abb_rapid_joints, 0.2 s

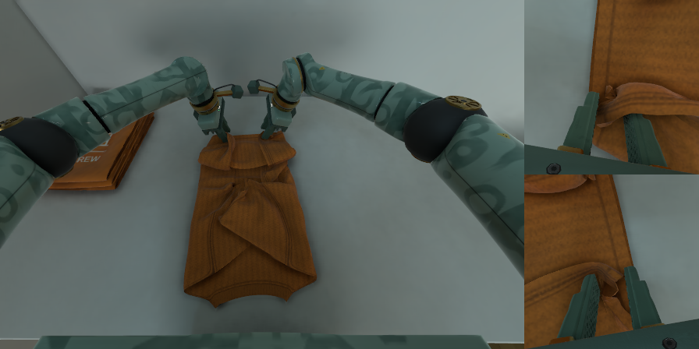R joints 92 9 -89 52 -109 74 104, 661 -12 44, 14 35 -93, 98 7 18, 26. L joints 86 22 -79 67 103 -87 -24, 650 112 41, 16 -22 -96, -99 1 -17, 26. Torso joints 236. Base. Head 0 54. Camera 184 0 480, 58 0 -81, 0 -100 0
T_ROB_R: MoveAbsJ [91.7,8.8,-88.9,52.2,-108.8,74.2,104.0], vmax, fine, tool0;
T_ROB_R: g_MoveTo 25.8;
T_ROB_L: MoveAbsJ [86.4,22.3,-78.8,66.7,102.6,-86.7,-23.8], vmax, fine, tool0;
T_ROB_L: g_MoveTo 25.8;
Set_torso [236.4];
Set_base [0.0,0.0,0.0];
Set_head [-0.1,54.5];

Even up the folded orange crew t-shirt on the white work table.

T_ROB_R: MoveAbsJ [91.7,9.1,-88.9,52.5,-108.8,74.3,104.1], vmax, fine, tool0;
T_ROB_R: g_MoveTo 29.8;
T_ROB_L: MoveAbsJ [86.5,22.0,-78.8,66.1,103.3,-87.3,-23.9], vmax, fine, tool0;
T_ROB_L: g_MoveTo 29.9;
Set_head [0.0,54.4];
